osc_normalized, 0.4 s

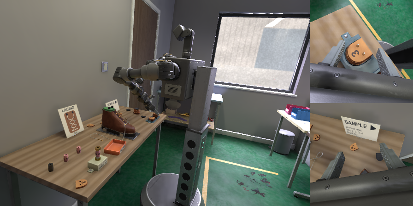R 577 -71 257, 51 43 -74, 64 -76 0, 76. L 317 -119 52, -38 -58 -72, -83 55 0, 69. Base. Camera -401 1191 544, 47 -84 -26, -85 -51 9

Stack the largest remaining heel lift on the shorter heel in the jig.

[0.000, 0.000, 0.000, 0.000, 0.000, 0.000, -0.39, 0.060, 0.048, 0.125, 0.021, -0.008, 0.071, -0.25, 0.000, 0.000, 0.000]
